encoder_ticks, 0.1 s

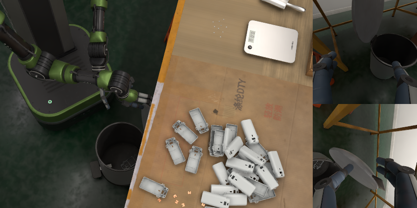R joints -42 21 86 1 -100 -9, 532 207 590, 46 57 -68, 43 53 73, 53, tips 0 -35 145, 12 34 147, -12 34 147. L joints -32 -35 108 -12 -15 122, 381 148 466, 77 28 -57, 25 -96 -14, 126, tips 0 74 145, 12 -73 147, -12 -73 147. Torso joints 326. Camera 1109 -204 2325, -30 24 -92, 53 85 5
1575,2286,3026,2063,909,1943,53,0,-35,145,12,34,147,-12,34,147,1685,1646,3280,1907,1875,3431,126,0,74,145,12,-73,147,-12,-73,147,326

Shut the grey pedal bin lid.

1617,2323,2969,2068,930,1902,53,0,-36,145,12,34,147,-12,34,147,1685,1646,3280,1906,1875,3433,126,0,74,146,12,-73,146,-12,-73,146,326
